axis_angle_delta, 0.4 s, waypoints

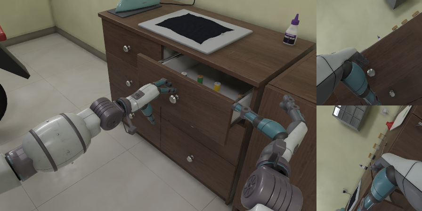R 773 -125 286, 47 88 8, 88 -46 -7, 119, tips 21 -14 152, 30 130 154, 6 130 155. L 789 254 72, 70 2 -72, -72 -2 -70, 119, tips 21 14 152, 30 -130 153, 6 -130 155. Camera 201 -342 700, 55 58 -60, 73 -69 0

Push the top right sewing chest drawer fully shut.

right position: 0.0 0.0 0.0
left position: 2.1 0.0 0.0; rotation: -0.20 -0.98 -0.01 0.3; thumb: 0.0 0.0 0.0; index: 0.0 0.0 0.0; middle: 0.0 0.0 0.0
